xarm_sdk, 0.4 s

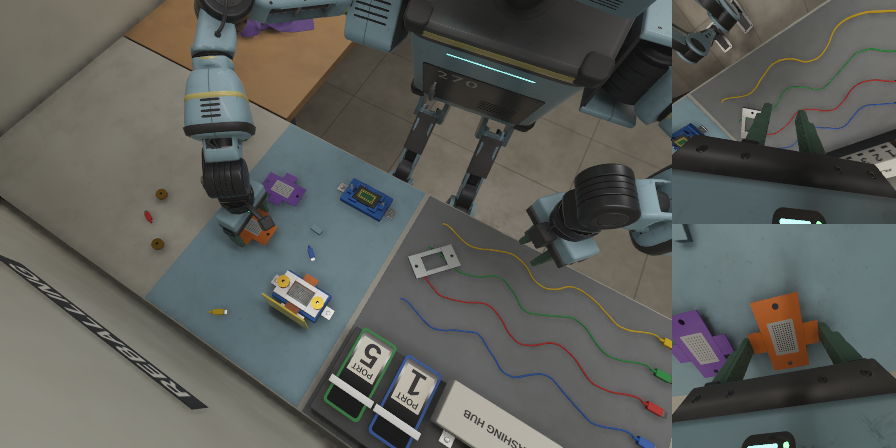R 562 -351 19, 0 0 -100, 100 -5 0, 89. L 417 208 151, 0 0 -100, 74 67 0, 34. Base. Camera 793 -17 811, -37 -18 -91, -43 90 -1
right.set_servo_cartesian([562.3, -351.1, 18.9, -179.9, -0.2, 86.9])
right.set_gripper_position(689)
left.set_servo_cartesian([416.9, 207.7, 151.3, -179.9, 0.2, 132.0])
left.set_gripper_position(264)
base.move(0.0, 0.0, 0.0)

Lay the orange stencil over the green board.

right.set_servo_cartesian([548.1, -333.7, 70.6, -180.0, -0.3, 86.3])
right.set_gripper_position(641)
left.set_servo_cartesian([416.8, 207.7, 151.4, -180.0, 0.1, 131.9])
